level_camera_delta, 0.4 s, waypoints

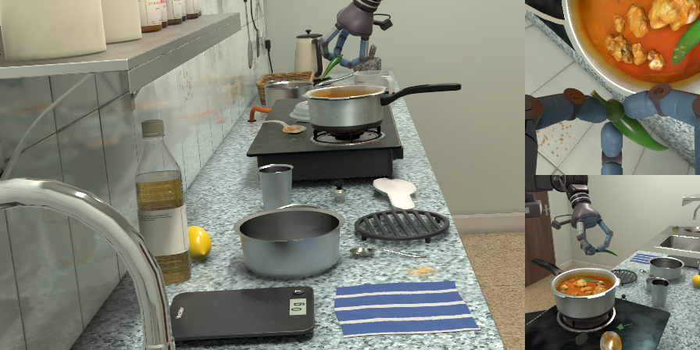R 154 212 1963, -45 83 33, -10 33 -94, 15, tips 0 -12 131, 16 9 132, -14 7 131. Camera 1339, -2 23 97, 100 8 0

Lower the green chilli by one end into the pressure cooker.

R527500562517471488486t500501499i495498497m502500499
